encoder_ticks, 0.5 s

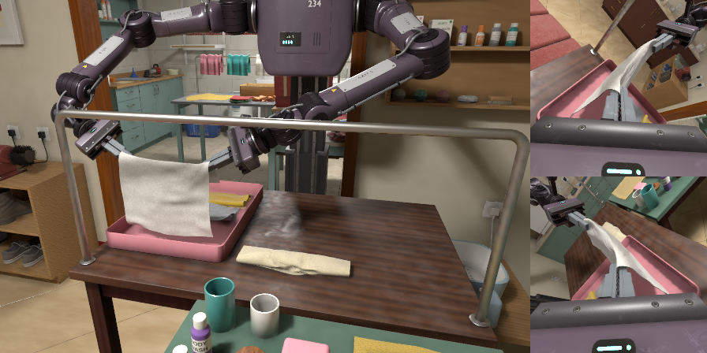R joints 75 69 -111 61 -35 73 61, 485 -398 232, 16 88 -45, 73 -41 -55, 2. L joints 69 21 -106 86 -6 5 104, 488 -172 228, 15 -88 -46, -73 -41 54, 2. Torso joints 891. Base. Camera 1268 158 510, -91 -22 -35, -23 97 0
2899,2834,786,2745,1654,2876,2745,2,2835,2288,839,3028,1985,2110,3233,2,891,0,0,2048

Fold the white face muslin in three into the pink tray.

2766,2942,770,2899,1783,2742,2780,0,2735,2278,770,3104,2024,1954,3217,4,891,0,0,2048
